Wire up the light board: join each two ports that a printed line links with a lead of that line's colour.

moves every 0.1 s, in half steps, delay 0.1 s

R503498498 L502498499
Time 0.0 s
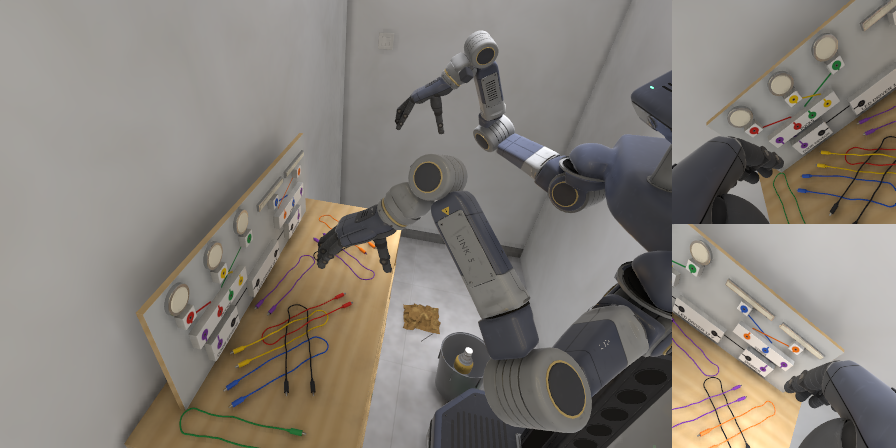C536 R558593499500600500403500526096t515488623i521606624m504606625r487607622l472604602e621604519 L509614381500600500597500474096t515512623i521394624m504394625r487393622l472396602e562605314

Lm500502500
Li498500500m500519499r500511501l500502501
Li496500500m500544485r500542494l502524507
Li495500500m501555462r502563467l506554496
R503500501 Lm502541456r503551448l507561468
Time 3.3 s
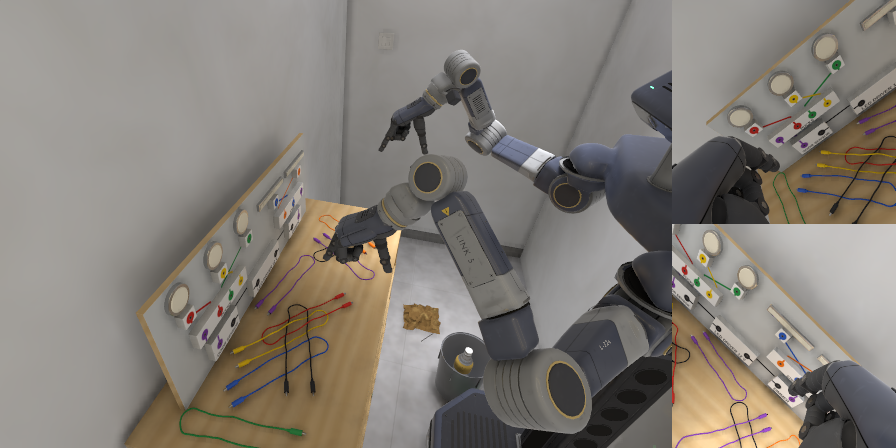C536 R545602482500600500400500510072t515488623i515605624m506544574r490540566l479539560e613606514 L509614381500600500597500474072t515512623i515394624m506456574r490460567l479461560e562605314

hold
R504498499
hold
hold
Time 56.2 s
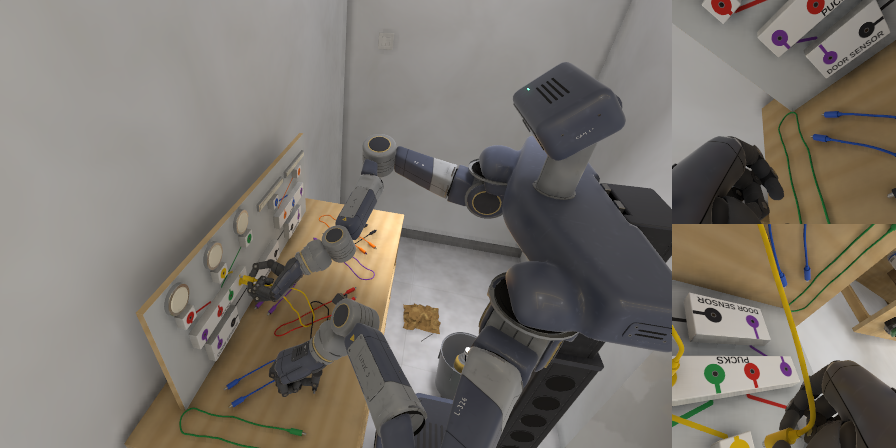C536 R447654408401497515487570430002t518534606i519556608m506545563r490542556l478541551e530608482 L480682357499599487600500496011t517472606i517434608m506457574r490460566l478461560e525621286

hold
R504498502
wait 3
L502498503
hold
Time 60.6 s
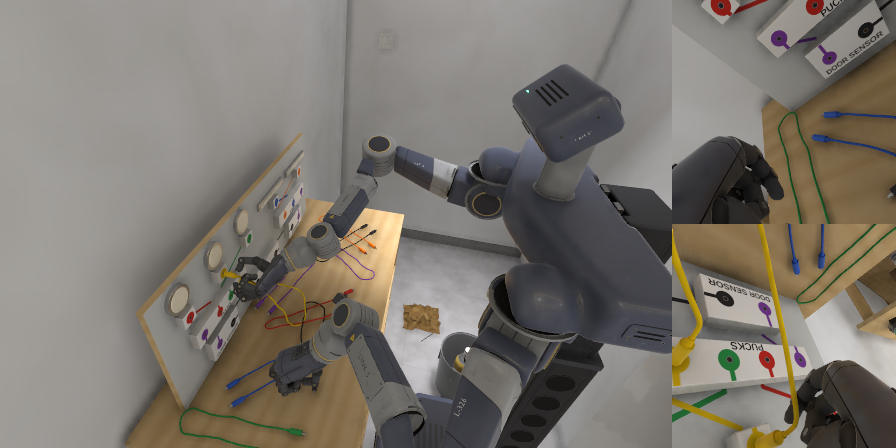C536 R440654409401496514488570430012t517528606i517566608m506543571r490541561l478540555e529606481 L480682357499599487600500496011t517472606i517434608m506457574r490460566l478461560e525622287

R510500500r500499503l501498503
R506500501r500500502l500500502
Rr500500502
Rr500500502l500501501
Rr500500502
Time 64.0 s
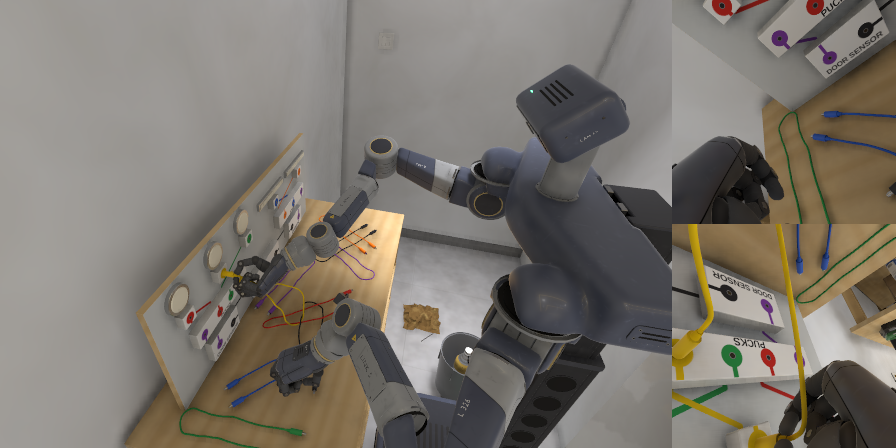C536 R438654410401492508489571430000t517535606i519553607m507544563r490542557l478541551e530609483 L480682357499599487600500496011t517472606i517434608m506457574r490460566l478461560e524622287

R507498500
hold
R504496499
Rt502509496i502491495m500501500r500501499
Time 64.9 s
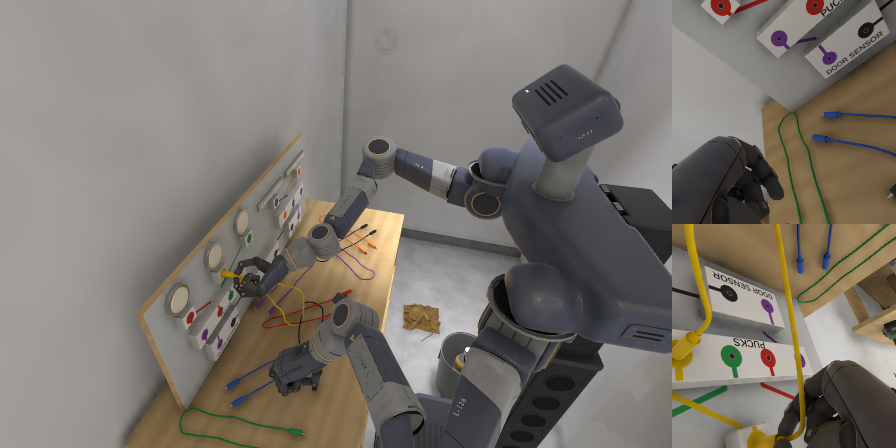C536 R438654410401491509488571431000t517535606i519554608m507545564r490542557l478541552e530609483 L480682358500599487600500496011t517472606i517434608m506457574r490460566l478461560e525622286

R509498499t498483502i497521500m500499505r500499505l501498506
R512498499t500489501m499500506
R519500496t500496499m500500504r500500502l500500503 L502500499
R535500488i500501500r500500502 L505498489
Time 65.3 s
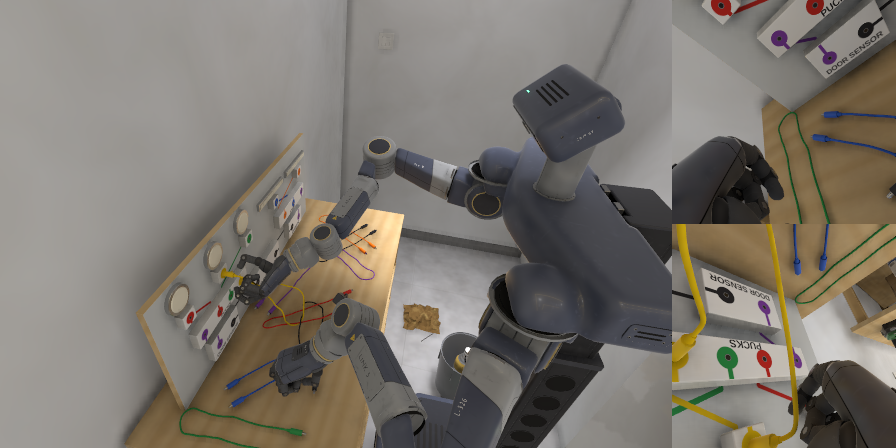C536 R440654409401491508488571431028t515517608i516577608m506544572r490541563l479539558e530610483 L480682357499599487600500496011t517472606i517434608m506457574r490460566l478461560e525622286

R551502479t501500499m500500502r500500502 L508494477
R567502470498500501500r500500502 L514490456
R578504468497500502500t501505500i500496500 L517488440e561478458
R582508477490496502500t501511499i501489500 L518490441500498500500
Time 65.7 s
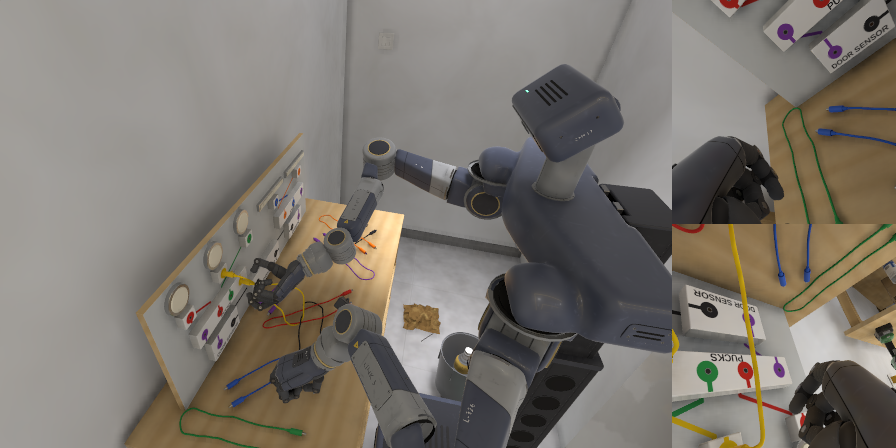C536 R452655404401491508488570430028t516517607i516577608m506544574r490541566l479539559e531613484 L481681350499599487600500496011t517472606i517434608m506457574r490460566l478461560e534619280

R580510496483492504500t500503499i500497499m500500499 L514494454
R575510521475488505500i500498500m500499500e553566566 L506506488
R571510543463486506500t501504500i501496500e587584586 L500516524497498499500
R564510560456484506500t500500499i501494499m500500499r500500499l500500499 L493524561
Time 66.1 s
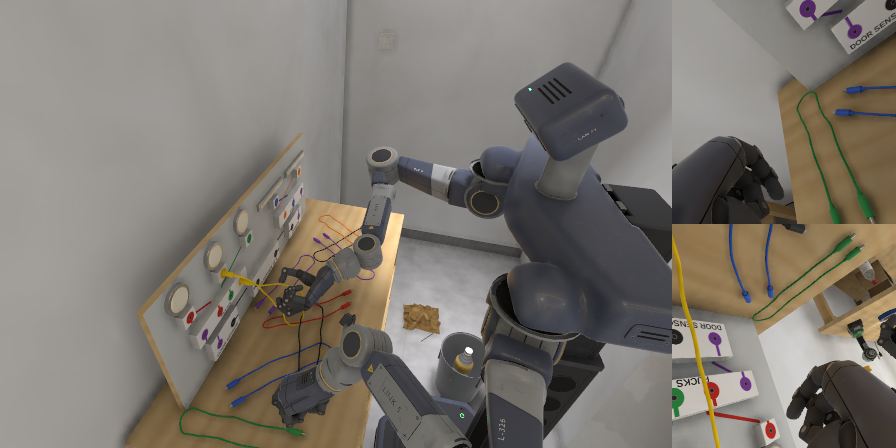C536 R467656403401489504490561422020t516522606i517571607m506544574r490541566l479539559e537622492 L483680343499599487600500497011t517472606i517434608m506457574r490460566l478461560e540618276

R558508567456482506500t500501500i500498500m500501500r500499500l501500500e662622579 L488530584
R555506564459482507500t500503500i500498500e685632542 L487534587500498500500
R551506559462484505500t501503501i500499501m500500501r500500501l500500501 L489534578
R548508555465486502500i500499500 L490534570
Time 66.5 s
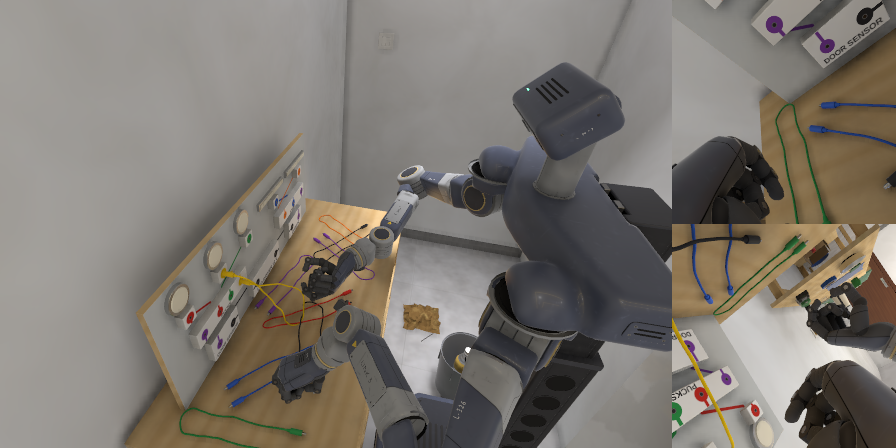C536 R481658418401485495500529404014t517526606i517566608m506544574r490540566l479539559e581655507 L480688360500599486600499499011t517472606i517434608m506457574r490460566l478461560e520628292

R543508551467486501500t501503499i501495499m500500499r500500499l500500499 L490542563e452530565
R536506545470488502500t500502500i500499500m500499500r500500499l501500500 L492550555
R527504535477490502500t500503499i501496499m500500499l500500499 L495550538
R516502523486494500500t499500500i500502500m500500501r500500501l500500501 L498544521
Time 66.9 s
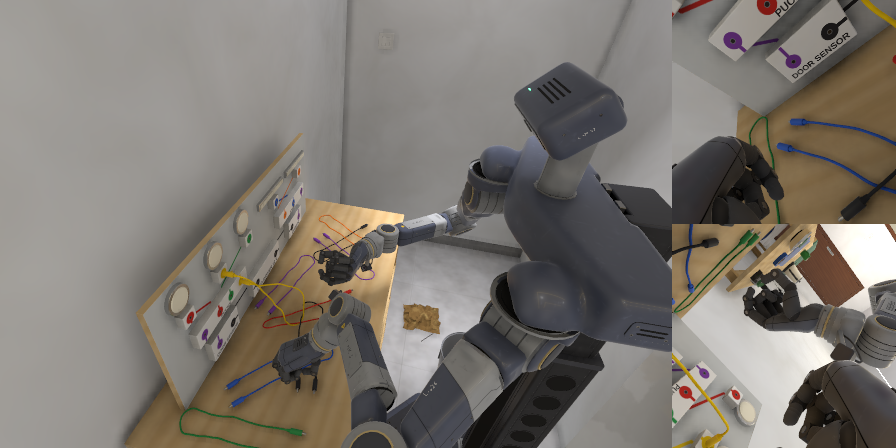C536 R490659428402482490509505401010t518529606i518564607m506543574r490540566l479539559e608673491 L478698373500599486600499499011t517472606i517434608m506457574r490460566l478461560e513635303

R508502511493498500500t500499500 L498532508
L501520502
R503500501 L502508499
L503502498
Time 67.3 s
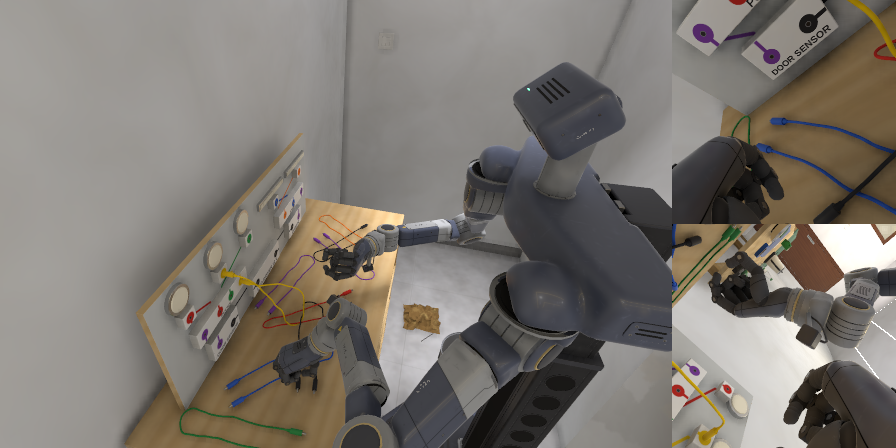C536 R491659430402481489511500401011t518528606i518565607m506543574r490540566l479539560e610674489 L478704375500599486600500499011t517472606i517434608m506457574r490460566l478461560e513638305

L503500498498498501500
hold
L501498502500500500500
L502500499
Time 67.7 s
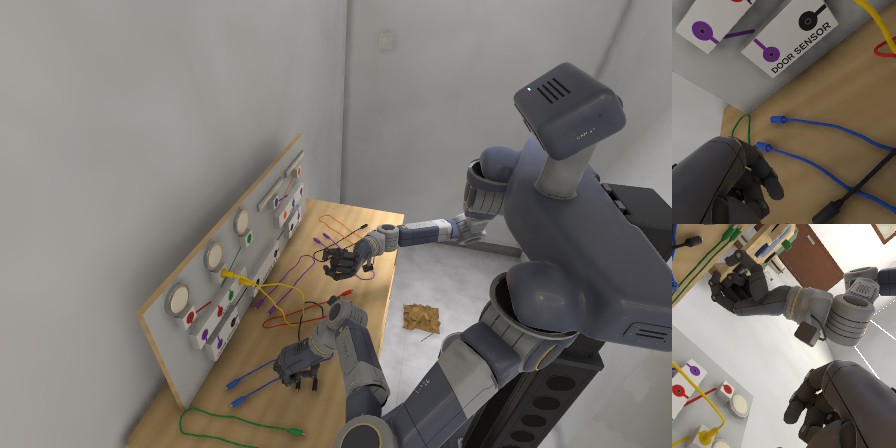C536 R491660430402481489511500401011t518528606i518565607m506543574r490540566l479539560e610674489 L478704375500599485600500500011t517472606i517434608m506457574r490460566l478461560e513638305

L502502492501498502500e501496494
L503506483
L502508474500496500500
L503510469502494499500
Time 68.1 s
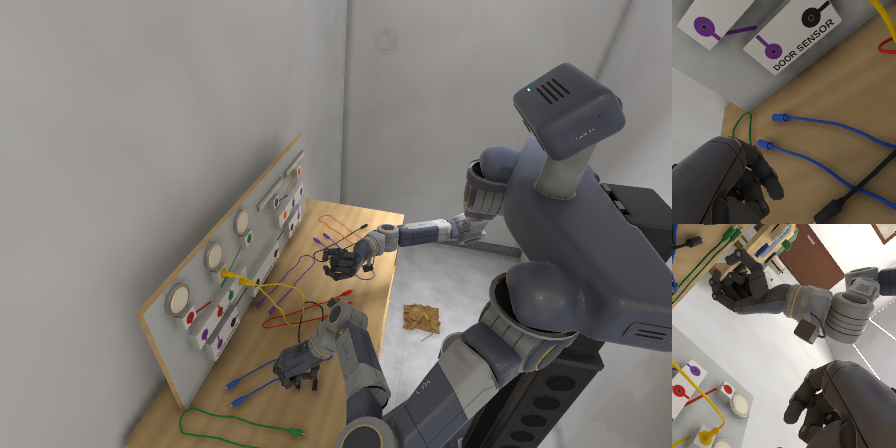C536 R491660430402481489511500401011t518528606i518565607m506543574r490540566l479539560e609674490 L478705374500599486600501500011t517472606i517434608m506457574r490460566l478461560e513638304

L503520469502492499500
L503530473
L501538484500496500500e509512496
L501540494e503514505
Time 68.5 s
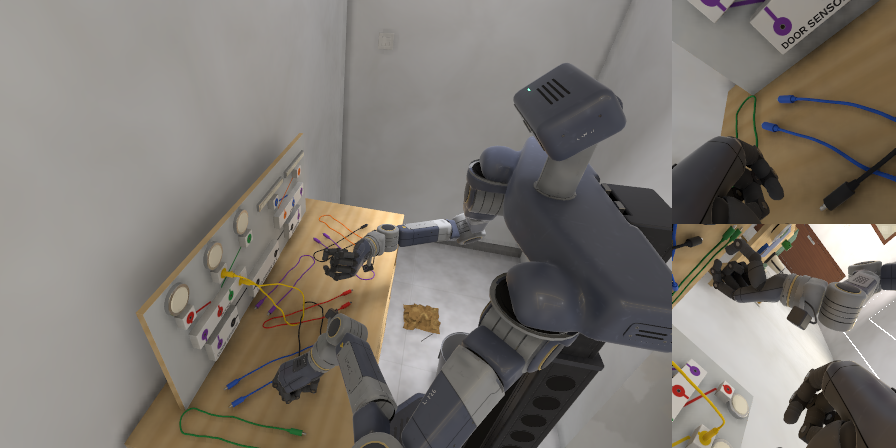C536 R491660430402481489511500401011t518528606i518565607m506543574r490540566l479539560e609674490 L478710367501599487600500505011t517472606i517434608m506457574r490460566l478461560e517640300

L503536501e503518508
L503528501e502514506
L503516501
L501508502
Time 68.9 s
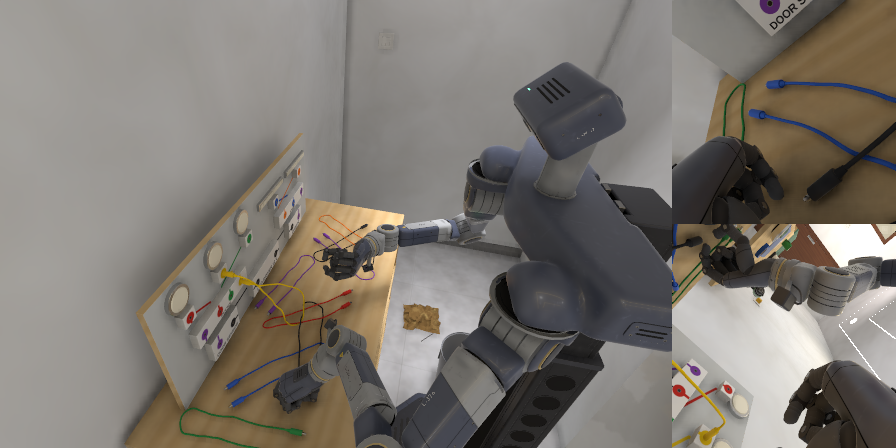C536 R491660430402481489511500401011t518528606i518565607m506543574r490540566l479539560e610674489 L478718367501599487600500506011t517472606i517434608m506457574r490460566l478461560e518643301

L501504509
L502502520
L501502526
L501502526
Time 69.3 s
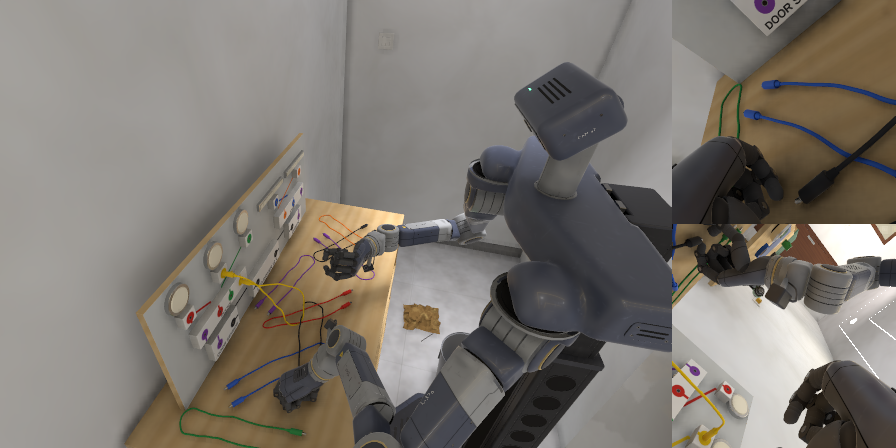C536 R491660430402481489511500401011t518528606i518565607m506543574r490540566l479539560e610674489 L478719369501599487600500506011t517472606i518435607m506457574r490460566l478461560e517644304

L501502526
L502502523t500496500i500503501
L503502515i500504501
Lt500496500
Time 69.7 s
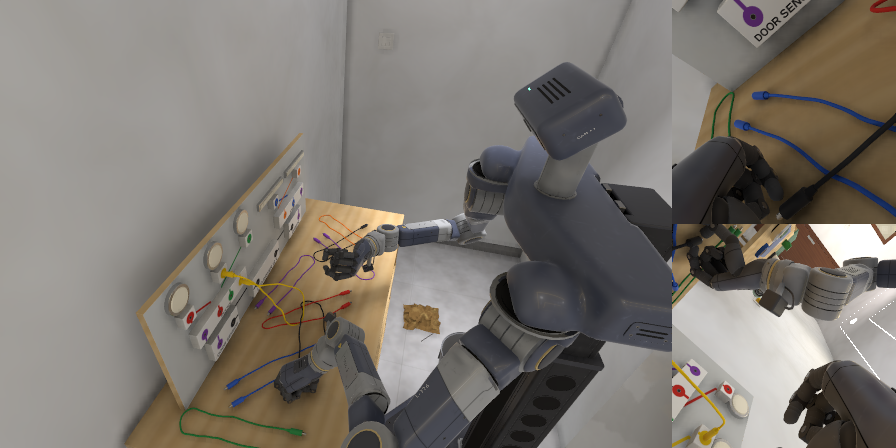C536 R491660430402481489511500401011t518528606i518565607m506543574r490540566l479539560e610674489 L477719374501599486600500506008t517470606i518437607m506457574r490460566l478461560e515646308

Lt501497500i501504501
Li501504501
Lt500498500i500504501
Lt500498500i500504500
